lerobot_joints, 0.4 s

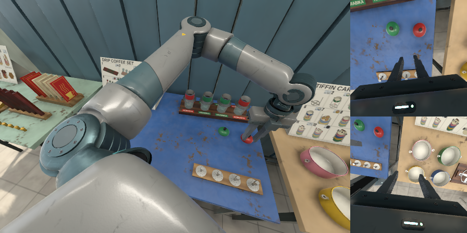R joints 118 44 -103 92 110 -95 16, 623 -289 317, 0 0 -100, 52 -85 0, 71. L joints 103 17 -103 107 98 -78 121, 533 5 144, 1 1 -100, 55 -83 0, 34. Torso joints 673. Base. Head 44 49. Camera 112 53 595, 47 46 -75, 70 -72 0
{"right_j1.pos": 117.5, "right_j2.pos": 43.7, "right_j3.pos": -103.1, "right_j4.pos": 92.3, "right_j5.pos": 109.6, "right_j6.pos": -95.5, "right_j7.pos": 15.7, "right_grip.pos": 56, "left_j1.pos": 102.6, "left_j2.pos": 16.8, "left_j3.pos": -103.2, "left_j4.pos": 107.0, "left_j5.pos": 98.4, "left_j6.pos": -77.9, "left_j7.pos": 121.5, "left_grip.pos": 27, "t1.pos": 673.1, "forward.pos": 0.0, "left.pos": 0.0, "turn_left.pos": 0.0, "pan.pos": 44.3, "tilt.pos": 48.7}

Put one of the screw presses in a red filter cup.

{"right_j1.pos": 117.5, "right_j2.pos": 43.7, "right_j3.pos": -103.1, "right_j4.pos": 92.3, "right_j5.pos": 109.6, "right_j6.pos": -95.5, "right_j7.pos": 15.7, "right_grip.pos": 56, "left_j1.pos": 99.2, "left_j2.pos": 3.7, "left_j3.pos": -103.5, "left_j4.pos": 110.2, "left_j5.pos": 94.3, "left_j6.pos": -75.0, "left_j7.pos": 139.4, "left_grip.pos": 27, "t1.pos": 673.2, "forward.pos": 0.0, "left.pos": 0.0, "turn_left.pos": 0.0, "pan.pos": 44.2, "tilt.pos": 48.7}
